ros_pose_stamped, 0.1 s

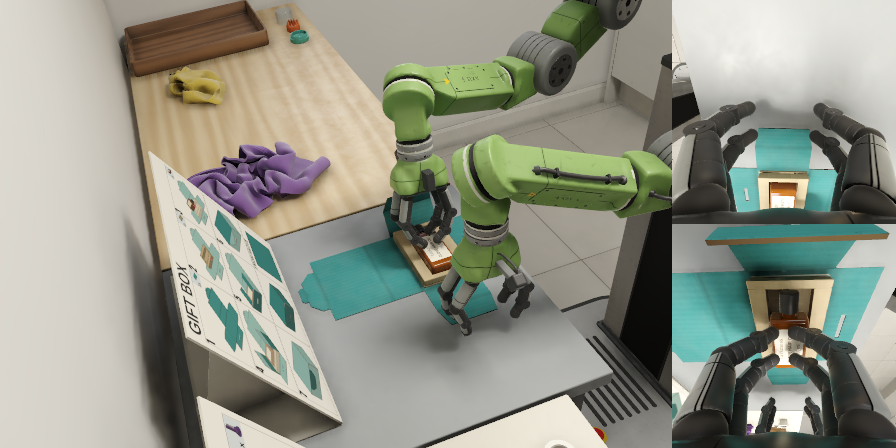R 468 -33 51, 1 22 -98, -100 0 -1, 9, tips 18 -12 146, 18 12 146, -18 13 147, -18 -13 147. L 458 161 43, 0 5 -100, 100 1 0, 64, tips 19 40 147, 18 -40 147, -18 -40 147, -18 40 147. Base. Camera 797 732 769, -17 -76 -63, -94 31 -12
right_pose: {position: {x: 0.4679, y: -0.0329, z: 0.0506}, orientation: {x: -0.703, y: 0.702, z: 0.074, w: 0.083}}
right_gripper: {position: 0.0088}
right_thumb: {thumb_x: 0.0184, thumb_y: -0.0124, thumb_z: 0.1463}
right_index: {index_x: 0.0184, index_y: 0.0124, index_z: 0.1460}
right_middle: {middle_x: -0.0184, middle_y: 0.0130, middle_z: 0.1469}
right_ring: {ring_x: -0.0184, ring_y: -0.0134, ring_z: 0.1470}
left_pose: {position: {x: 0.4583, y: 0.1607, z: 0.0425}, orientation: {x: -0.705, y: -0.709, z: -0.019, w: 0.019}}
left_gripper: {position: 0.0641}
left_thumb: {thumb_x: 0.0185, thumb_y: 0.0402, thumb_z: 0.1468}
left_index: {index_x: 0.0184, index_y: -0.0398, index_z: 0.1465}
left_middle: {middle_x: -0.0184, middle_y: -0.0397, middle_z: 0.1466}
left_ring: {ring_x: -0.0184, ring_y: 0.0402, ring_z: 0.1465}
base: {forward: 0.0000, left: 0.0000, turn_left: 0.000}

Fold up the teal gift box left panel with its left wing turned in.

right_pose: {position: {x: 0.4663, y: -0.0330, z: 0.0401}, orientation: {x: -0.703, y: 0.701, z: 0.082, w: 0.082}}
right_gripper: {position: 0.0139}
right_thumb: {thumb_x: 0.0184, thumb_y: -0.0160, thumb_z: 0.1484}
right_index: {index_x: 0.0184, index_y: 0.0141, index_z: 0.1485}
right_middle: {middle_x: -0.0184, middle_y: 0.0138, middle_z: 0.1468}
right_ring: {ring_x: -0.0184, ring_y: -0.0138, ring_z: 0.1477}
left_pose: {position: {x: 0.4597, y: 0.1614, z: 0.0338}, orientation: {x: -0.705, y: -0.709, z: -0.019, w: 0.020}}
left_gripper: {position: 0.0427}
left_thumb: {thumb_x: 0.0185, thumb_y: 0.0283, thumb_z: 0.1468}
left_index: {index_x: 0.0184, index_y: -0.0280, index_z: 0.1465}
left_middle: {middle_x: -0.0184, middle_y: -0.0279, middle_z: 0.1466}
left_ring: {ring_x: -0.0184, ring_y: 0.0284, ring_z: 0.1465}
base: {forward: 0.0000, left: 0.0000, turn_left: 0.001}
